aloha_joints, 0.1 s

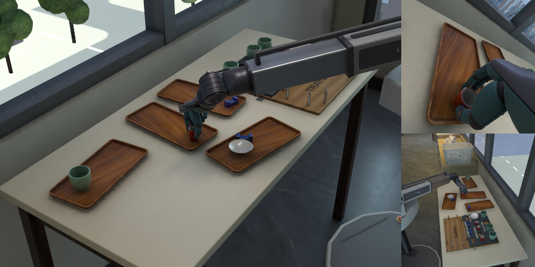R joints -69 81 242 -37 -75 85, 411 670 862, 0 0 -100, 99 -13 0, 29, tips 15 24 121, 24 68 123, 7 69 123, -9 30 75, -17 31 66. Torso joints 680. Base. Camera -766 1338 1755, 72 -42 -56, -52 -86 -2
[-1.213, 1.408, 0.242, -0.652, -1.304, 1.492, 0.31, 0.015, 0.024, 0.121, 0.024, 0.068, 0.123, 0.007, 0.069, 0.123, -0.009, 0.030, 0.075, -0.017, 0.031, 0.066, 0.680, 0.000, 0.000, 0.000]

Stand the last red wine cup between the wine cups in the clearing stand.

[-1.213, 1.408, 0.242, -0.652, -1.304, 1.492, 0.15, 0.015, 0.033, 0.119, 0.023, 0.064, 0.122, 0.006, 0.064, 0.121, -0.009, 0.029, 0.071, -0.016, 0.031, 0.062, 0.680, 0.000, 0.000, 0.000]
